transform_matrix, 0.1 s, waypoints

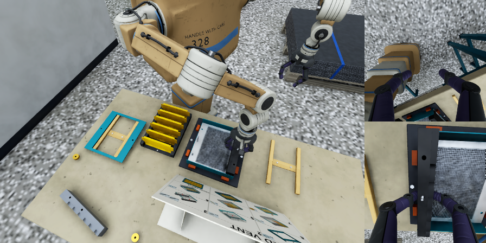R 424 -115 53, 1 0 -100, -86 -52 -1, 23, tips 0 -20 145, 0 20 146. L 345 310 137, 0 -9 -100, 100 1 0, 56, tips 0 36 146, 0 -36 147. Base. Camera 548 -492 740, -45 34 -82, 61 79 -1
right matrix: 0.516 -0.856 0.013 0.424 -0.856 -0.516 0.000 -0.115 0.007 -0.011 -1.000 0.053; gripper: 0.023; thumb: 0.000 -0.020 0.145; index: 0.000 0.020 0.146
left matrix: -0.011 1.000 0.005 0.345 0.996 0.011 -0.087 0.310 -0.087 0.004 -0.996 0.137; gripper: 0.056; thumb: 0.000 0.036 0.146; index: 0.000 -0.036 0.147
base: 0.000 0.000 0.000

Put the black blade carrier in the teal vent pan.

right matrix: 0.504 -0.864 0.007 0.424 -0.864 -0.504 -0.003 -0.116 0.006 -0.005 -1.000 0.047; gripper: 0.008; thumb: 0.000 0.010 0.131; index: 0.000 -0.023 0.120
left matrix: -0.005 1.000 0.004 0.345 0.996 0.006 -0.087 0.310 -0.087 0.004 -0.996 0.137; gripper: 0.055
base: 0.000 0.000 0.001
